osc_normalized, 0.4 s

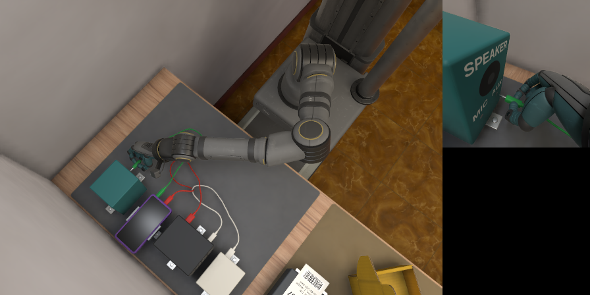R 571 -219 39, 51 -3 -86, -5 -100 0, 0, tips 15 31 90, 15 48 92, 6 38 52. Base. Camera 649 143 1158, -24 -18 -96, -64 77 1

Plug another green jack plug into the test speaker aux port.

[0.033, -0.004, 0.004, 0.000, 0.000, 0.000, 1.00, 0.000, 0.000, 0.000, 0.000, 0.000, 0.000, 0.000, 0.000, 0.000, 0.000, 0.000, 0.000]
